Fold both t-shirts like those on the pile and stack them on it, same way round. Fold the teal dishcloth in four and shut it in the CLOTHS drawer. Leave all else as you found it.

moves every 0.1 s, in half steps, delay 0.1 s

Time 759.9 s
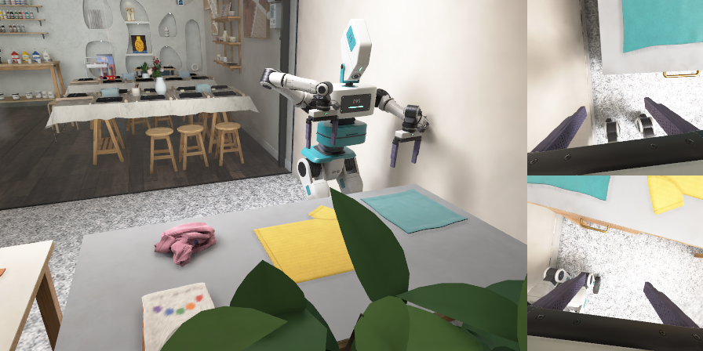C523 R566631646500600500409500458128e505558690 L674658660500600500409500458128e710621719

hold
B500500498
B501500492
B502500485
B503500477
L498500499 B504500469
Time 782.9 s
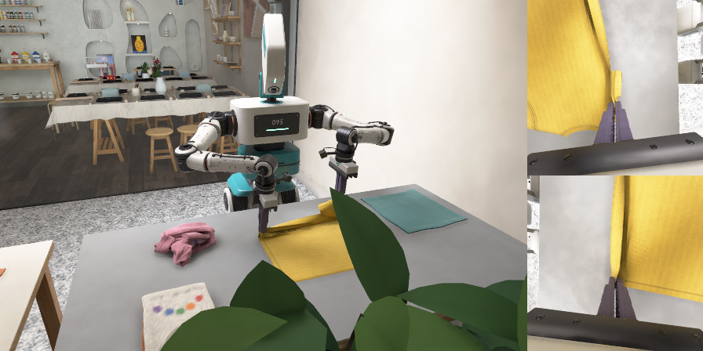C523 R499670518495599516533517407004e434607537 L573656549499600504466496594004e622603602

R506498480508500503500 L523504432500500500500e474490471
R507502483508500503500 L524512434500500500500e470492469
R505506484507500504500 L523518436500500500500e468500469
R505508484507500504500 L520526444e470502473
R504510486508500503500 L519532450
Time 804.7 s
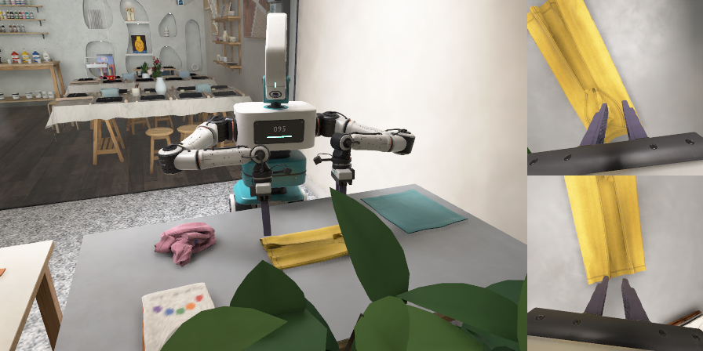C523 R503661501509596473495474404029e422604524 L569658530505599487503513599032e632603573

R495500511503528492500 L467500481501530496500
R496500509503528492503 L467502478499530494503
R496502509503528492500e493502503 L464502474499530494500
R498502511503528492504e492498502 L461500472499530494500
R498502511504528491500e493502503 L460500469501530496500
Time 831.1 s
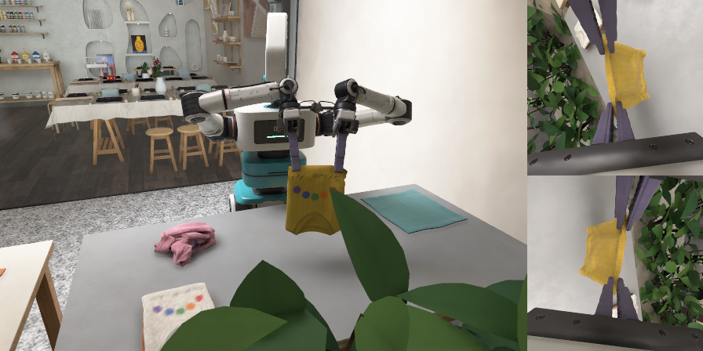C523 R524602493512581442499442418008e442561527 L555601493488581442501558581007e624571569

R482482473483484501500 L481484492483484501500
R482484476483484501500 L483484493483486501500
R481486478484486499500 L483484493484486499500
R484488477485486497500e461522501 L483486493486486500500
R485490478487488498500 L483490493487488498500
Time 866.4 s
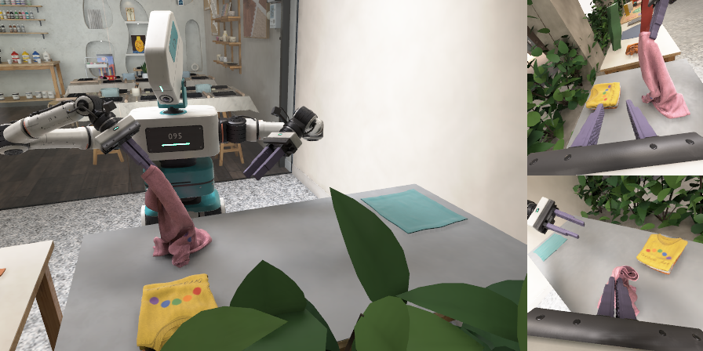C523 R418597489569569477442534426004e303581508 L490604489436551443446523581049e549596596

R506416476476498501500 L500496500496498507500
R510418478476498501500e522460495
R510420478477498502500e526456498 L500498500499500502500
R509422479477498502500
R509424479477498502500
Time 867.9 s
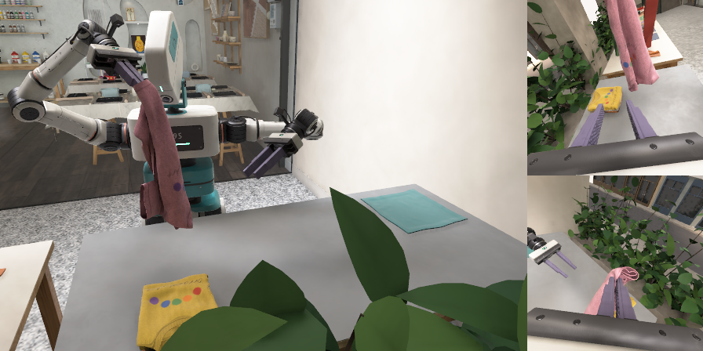C523 R425540475567551447446486417004e322555507 L490603488435548441444523580049e549596597

R509458494488500500500 L500500500
R506464494488500500500
R502478497
hold
hold
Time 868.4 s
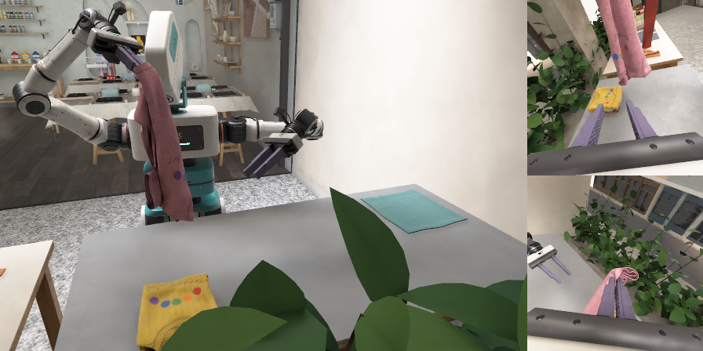C523 R427531474568547443447478418004e327551508 L490603488435548441444523580049e549596597

hold
hold
hold
hold
hold
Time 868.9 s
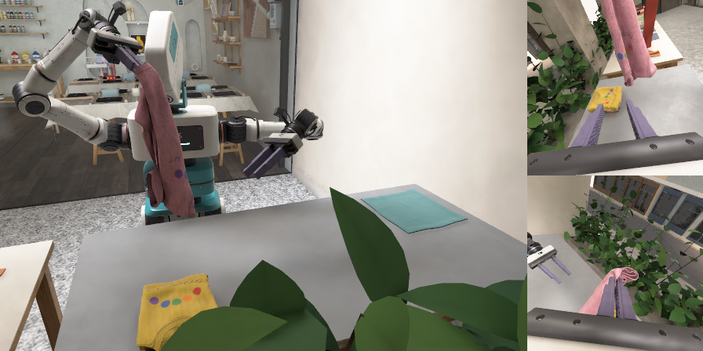C523 R427531474568547443447478418004e327551508 L490603488435548441444523580049e549596597

hold
hold
B499500495
B497500488
B496500480
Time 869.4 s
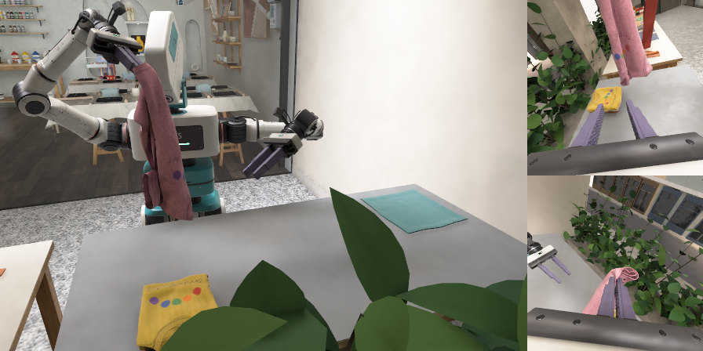C523 R426531474567547443446478419004e326551508 L489603488434548442445523580049e549596597

B494500473
L498500499 B493500466
B491500459
R497498501 L498500499 B489501452
B488501446
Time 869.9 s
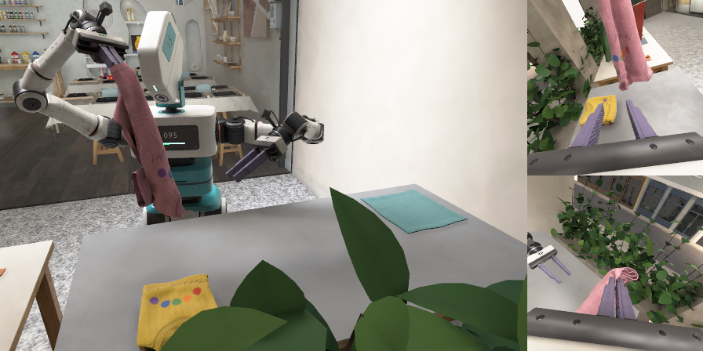C523 R410531476559547435436478426004e317551522 L474603482427548451456523587049e548596584

R499498502499502502500 B488501441
B487501436
B485501431
B484501427
R499500502 L499498502 B484501424
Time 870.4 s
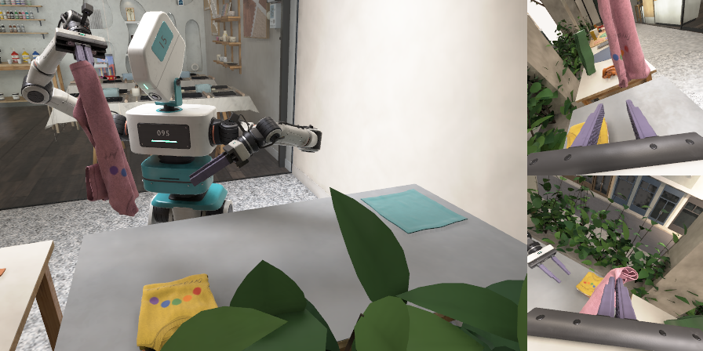C523 R381531488540547422420478445004e303550553 L445603477417548470479522595049e542597559

B483501422
L498500499 B483501421
L499500502500500500500 B483501420
B483501419
B483501420
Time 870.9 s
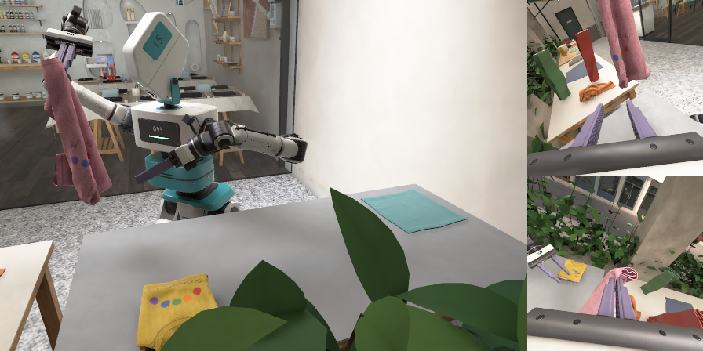C523 R350531511515547413407478472004e295551597 L407603482412548497509522597049e525597530

B483501422
B483502424
B484502426
B485501430
B486500434
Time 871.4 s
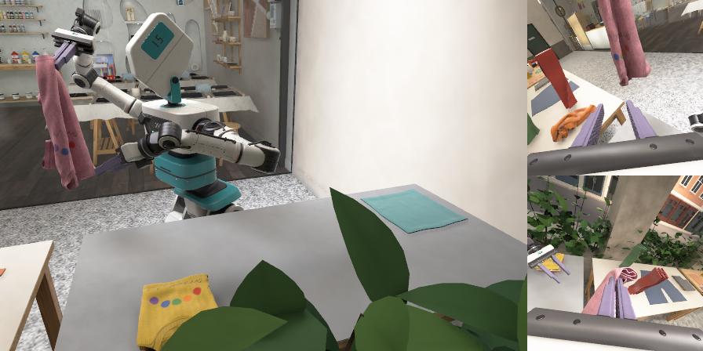C523 R328531541488547413403478501004e302551640 L375603496415548523537522590049e501597507

B487500439
B488501444
L501500498 B489501450
B491501457
L501500498 B492500464
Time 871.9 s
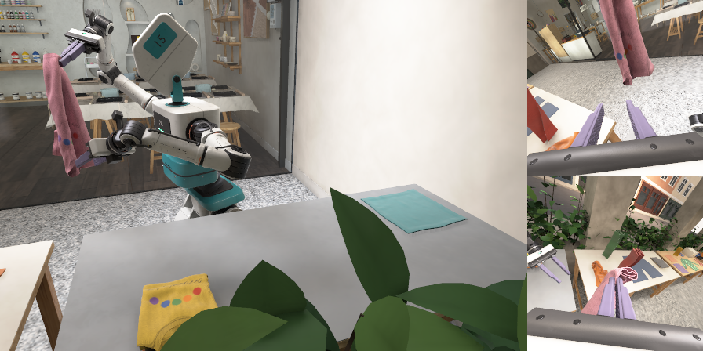C523 R318531569468547418405478524004e318551675 L353603514423548542557522579049e475597494

R499500497 B494500470
B495500477
L501500498 B497500485
R501500498
L501500498 B496500499
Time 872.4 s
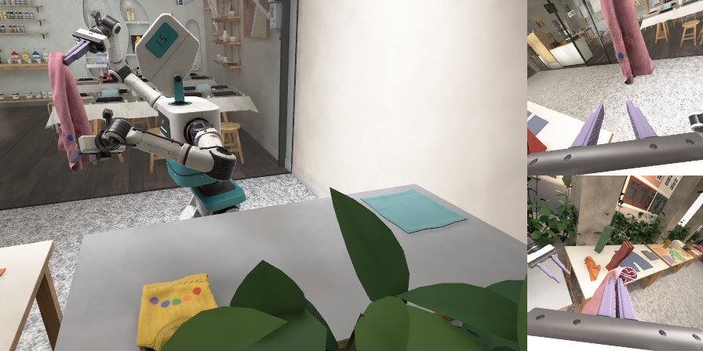C523 R316531578462547421408478531004e324550683 L347603521426548548563522574049e467597492

B486500500
B473500500
B461500500
B451500500
B444500500
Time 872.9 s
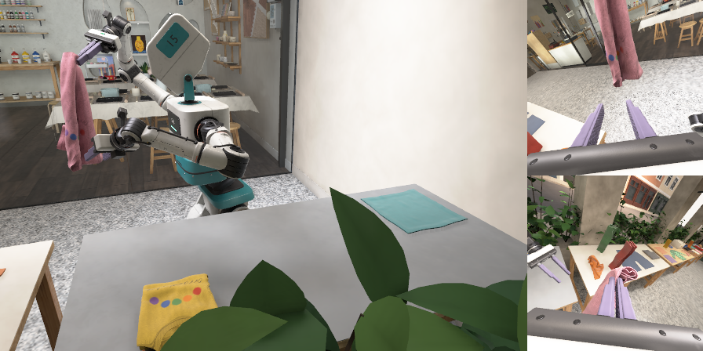C523 R328531584462548421407478531004e333550688 L359603527427548548563522574049e477597497

B440500500
B439500500
B440500500
B444500500
B450500500
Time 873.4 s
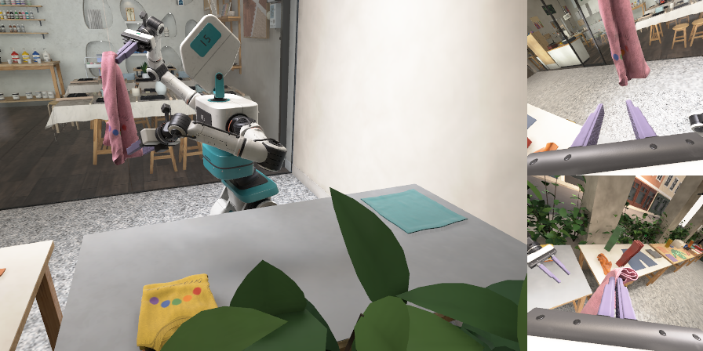C523 R358531600462547421408478531004e362550704 L389603543426548548563522574049e506596513

B458500500
B468500499
B480500499
B493500501
R495502497 B500500505
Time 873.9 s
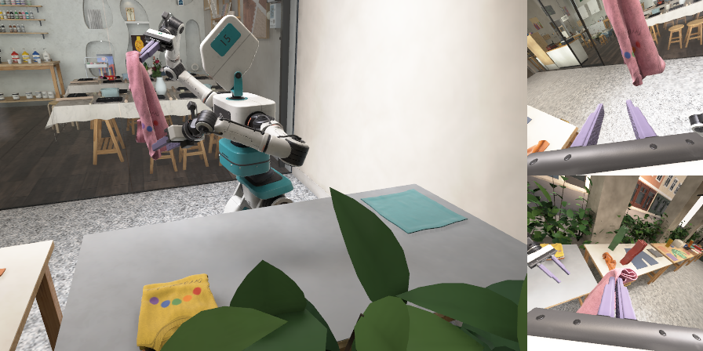C523 R374531610462547421408477531004e381550715 L405603552426548548563523574049e524596523

B501500511
B500500518
B500500526
R501500498 L503500499 B499500533
R499500497500498500500 L501500498 B499500540
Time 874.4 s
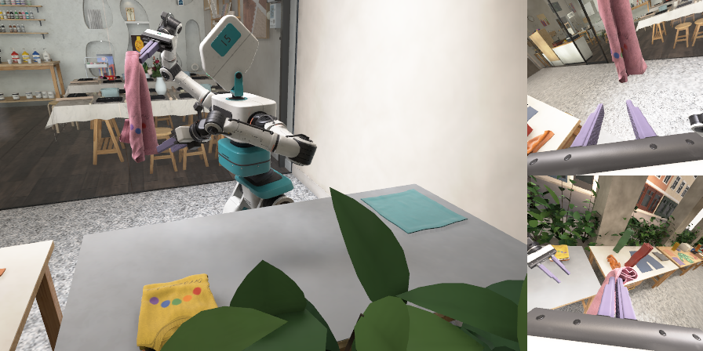C523 R378531600469547418405478523004e377550706 L413603546423548542557522579049e535596527

B500500547
B500500553
B500500558
R503500499 L503500499 B500500563
B500500568
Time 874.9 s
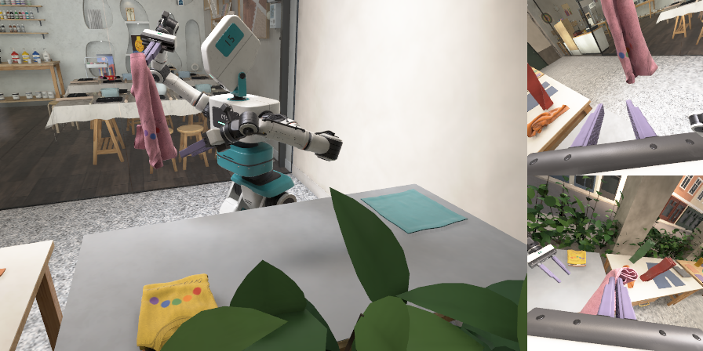C523 R390531582485548413403478504004e370550688 L435603535416548526541522588049e555596537

B500500572
B500500575
B500500577
B500500579
B500500581
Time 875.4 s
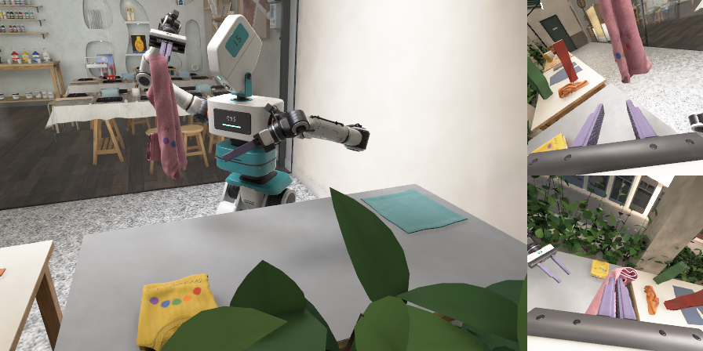C523 R415531558511548413405478476004e365550655 L472603526412548501514522596049e586596563

B500500581
B500500580
B500500579
B500500577
B500500575
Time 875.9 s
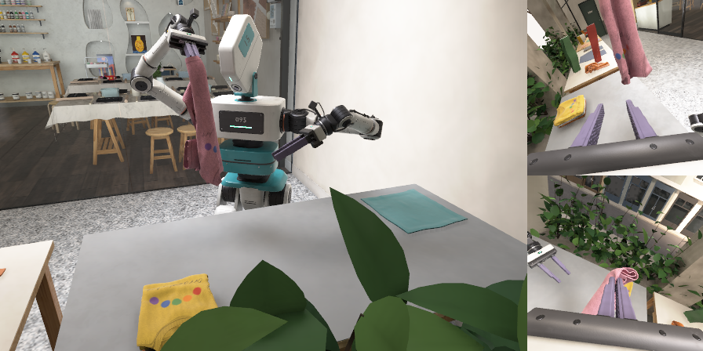C523 R452531541539548421419478446004e374550612 L516603530417548472480522595049e613596608

B500500572
B500500568
B500500563
B500500557
B500500552
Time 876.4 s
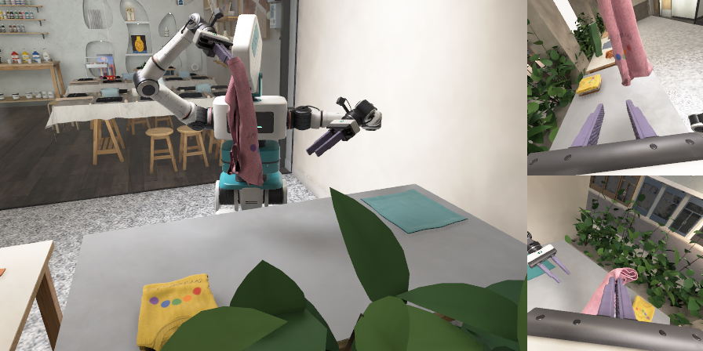C523 R482531538558548434435478427004e388550586 L547603543427548451457522587049e621596642

B500500546
L498500499 B500500540
B500500533
B500500526
R497500501 B500500518
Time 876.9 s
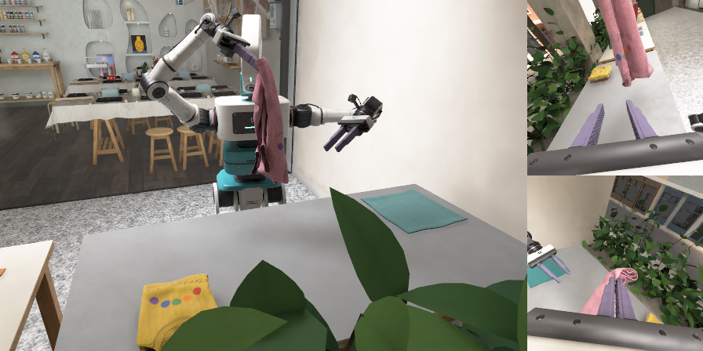C523 R500531539567547443447478418004e400550573 L563603554435548441444522580049e621596663

L498500499 B500500510
B502500503
R498500499 B512500500
R499500497 B528500500
B541500500
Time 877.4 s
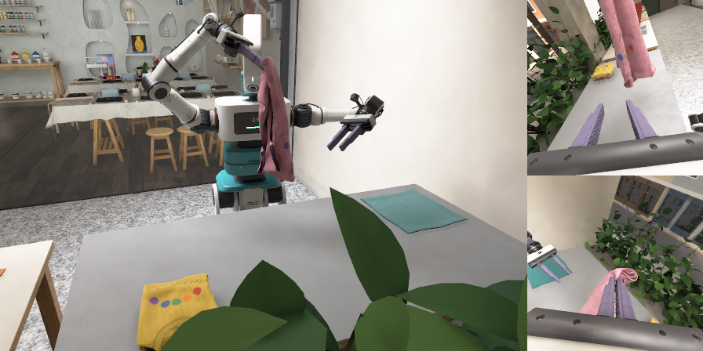C523 R502530535568547444448477418004e402551566 L566603550436548440443523579049e622596659

B547500500
B543500500
B531500500
B515500500
hold
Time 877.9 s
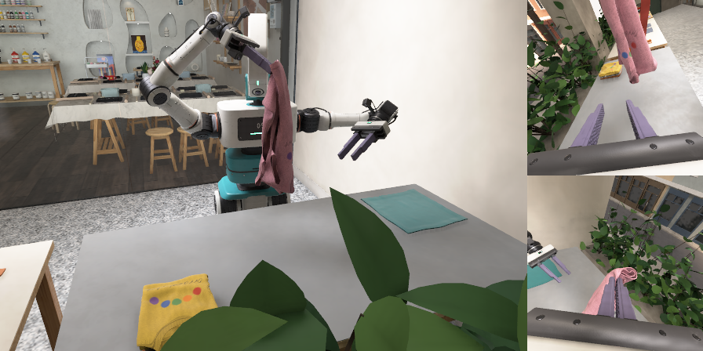C523 R508531514568548445448478417004e407551547 L571604530436548441443522579049e627597640

hold
hold
hold
hold
hold
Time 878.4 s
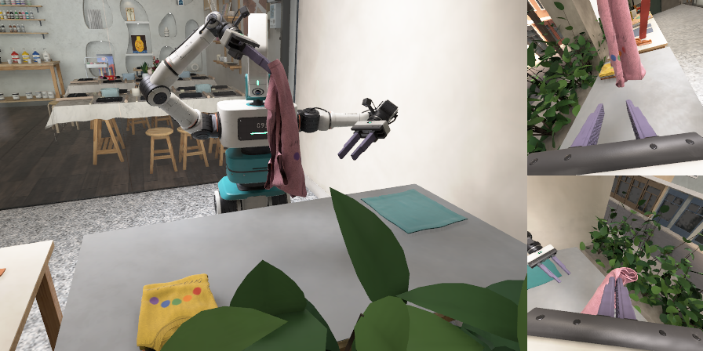C523 R507531515568547444448478417004e407551548 L570603531436548440443522579049e627596641

hold
hold
hold
hold
hold
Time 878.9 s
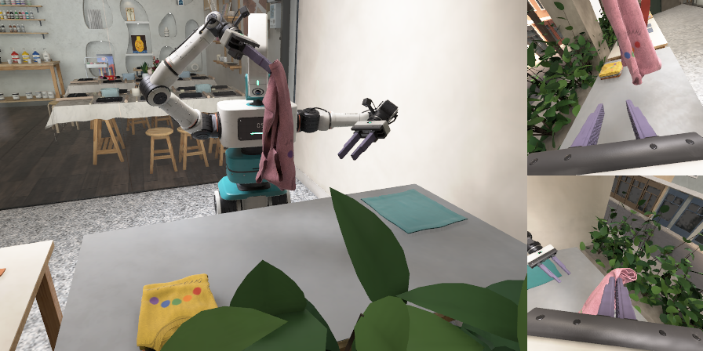C523 R507531515568547444448478417004e407551548 L570603531436548440443522579049e627596641

hold
hold
hold
hold
hold
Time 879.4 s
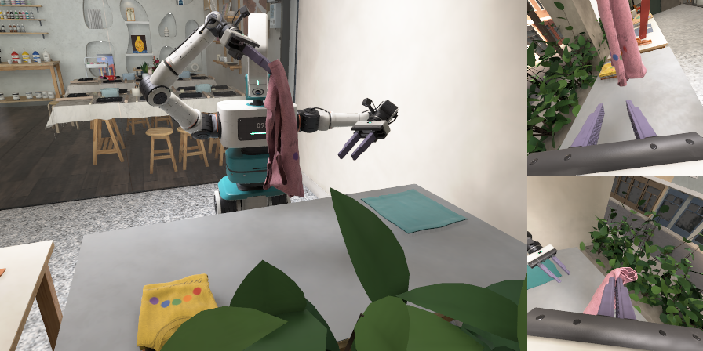C523 R507531515568547444448478417004e407551548 L570603531436548440443522579049e627596641

hold
hold
hold
hold
hold
